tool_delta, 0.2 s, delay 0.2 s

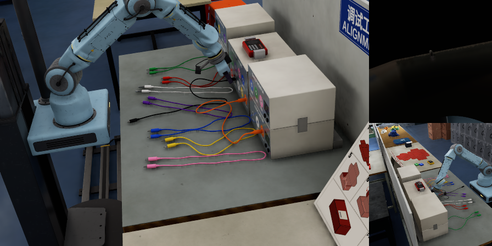R 80 830 1719, 40 92 4, 13 -1 -99, 24. Base. Camera 889, -6 51 86, 99 11 0

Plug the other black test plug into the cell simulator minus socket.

R471506453500500500500
